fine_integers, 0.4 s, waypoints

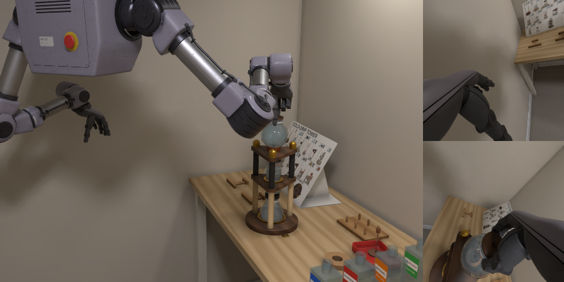R 479 -395 397, 0 0 -100, 95 31 0, 47, tips 15 14 124, 23 76 125, 5 76 125, -12 43 56, -28 40 51. L 333 306 290, 0 -1 -100, -100 0 0, 96, tips 15 12 123, 26 -105 124, 5 -106 125, -16 -106 122, -40 -102 103. Base. Camera -827 -835 706, 85 45 -27, 47 -88 -1
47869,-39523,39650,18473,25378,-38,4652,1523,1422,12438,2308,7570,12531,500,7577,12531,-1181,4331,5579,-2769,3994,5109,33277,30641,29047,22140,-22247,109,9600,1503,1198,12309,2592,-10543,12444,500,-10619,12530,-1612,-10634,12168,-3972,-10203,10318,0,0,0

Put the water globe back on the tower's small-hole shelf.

47853,-39551,39580,18480,25380,-28,4986,1522,1206,12342,2310,7694,12526,500,7689,12532,-1162,4243,5574,-2737,3956,5135,33273,30643,29026,22212,-22217,8,9600,1500,1195,12310,2592,-10540,12445,500,-10616,12531,-1612,-10633,12168,-3972,-10201,10319,1,7,2
